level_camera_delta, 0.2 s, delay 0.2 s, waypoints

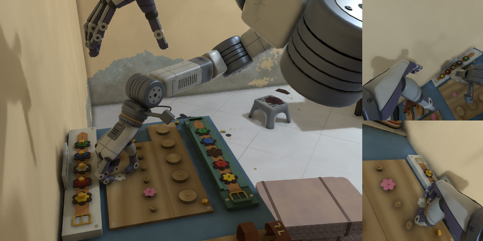R -157 548 712, 0 100 0, -73 0 -68, 19, tips 17 23 106, 17 71 108, 6 44 74, -10 40 66, -21 39 60. L -93 191 625, 0 100 0, 99 0 14, 96, tips 15 12 123, 21 -106 124, 4 -106 125, -13 -107 122, -28 -104 102. Base. Camera 546, -1 48 88, 100 1 0

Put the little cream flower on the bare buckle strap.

R500501500500500500493t501505500i501495500m500500500r500500500l500500500 B499500500
